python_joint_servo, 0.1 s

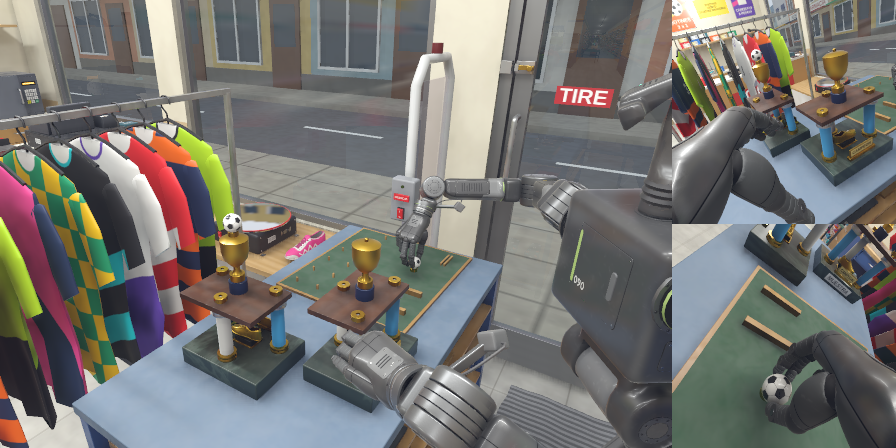R joints 125 111 -126 102 108 -68 -59, 292 -494 961, 0 0 -100, 68 74 0, 31, tips 15 21 125, 25 67 126, 6 66 126, -10 40 61, -21 40 55. L joints 53 51 -32 97 109 -67 -12, 474 172 1139, -10 -56 -82, -64 67 -38, 96, tips 15 12 123, 21 -106 124, 4 -106 125, -13 -107 122, -28 -104 102. Torso joints 354. Base. Camera 563 691 1606, -3 -91 -40, -100 3 0
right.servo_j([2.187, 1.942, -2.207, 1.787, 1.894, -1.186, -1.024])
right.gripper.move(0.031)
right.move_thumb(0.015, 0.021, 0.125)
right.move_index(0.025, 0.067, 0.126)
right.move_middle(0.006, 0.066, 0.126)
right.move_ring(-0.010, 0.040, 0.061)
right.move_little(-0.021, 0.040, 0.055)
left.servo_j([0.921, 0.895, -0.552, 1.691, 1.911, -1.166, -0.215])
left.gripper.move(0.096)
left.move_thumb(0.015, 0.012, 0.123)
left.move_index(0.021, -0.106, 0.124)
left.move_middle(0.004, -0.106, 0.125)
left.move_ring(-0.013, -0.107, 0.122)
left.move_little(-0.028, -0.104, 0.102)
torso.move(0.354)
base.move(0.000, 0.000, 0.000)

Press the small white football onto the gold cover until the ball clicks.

right.servo_j([2.161, 1.915, -2.115, 1.927, 1.819, -1.148, -0.739])
right.gripper.move(0.016)
right.move_thumb(0.017, 0.042, 0.120)
right.move_index(0.022, 0.053, 0.122)
right.move_middle(0.006, 0.057, 0.122)
right.move_ring(-0.010, 0.041, 0.058)
right.move_little(-0.020, 0.040, 0.054)
